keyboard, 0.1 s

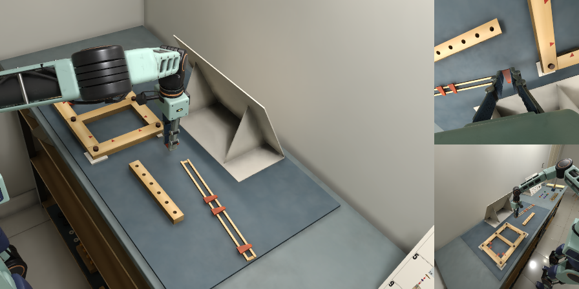R -47 895 964, 1 100 1, -53 0 85, 20. Base. Camera 974, 7 68 73, 99 -10 0

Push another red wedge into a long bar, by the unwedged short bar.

> a18 w20 q1 x2
